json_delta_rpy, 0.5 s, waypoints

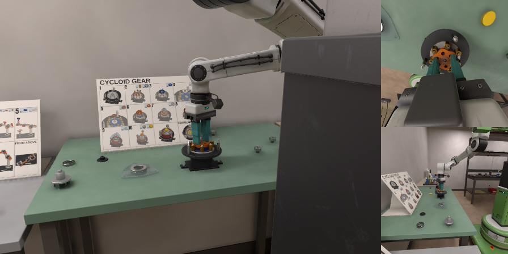R 664 -52 94, 0 0 -100, 50 -87 0, 30. Base. Camera -188 187 389, 94 -22 -28, -24 -97 -1

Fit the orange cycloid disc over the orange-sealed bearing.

{"arm": {"position": {"x": -0.9, "y": 8.7, "z": 34.0}, "grip": 0.49}}
